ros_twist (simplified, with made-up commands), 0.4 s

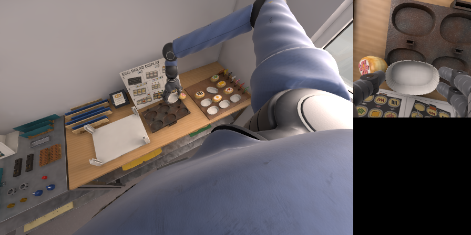R 654 -327 91, 0 0 -100, -13 99 0, 92, tips 0 -59 177, 15 56 178, -15 56 178. Base. Head -31 60. Camera 114 -43 849, 43 -25 -87, -51 -86 0

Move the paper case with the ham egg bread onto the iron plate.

twist: {linear: {x: -0.016, y: 0.237, z: -0.011}, angular: {x: 0.00, y: 0.00, z: -0.12}}
gripper: {position: 0.077}
thumb: {thumb_x: 0.000, thumb_y: 0.000, thumb_z: 0.000}
index: {index_x: 0.000, index_y: 0.000, index_z: 0.000}
middle: {middle_x: 0.000, middle_y: 0.000, middle_z: 0.000}
cmd_vel: {linear: {x: 0.000, y: 0.000}, angular: {z: 0.000}}
head: {pan: 0.00, tilt: 0.00}
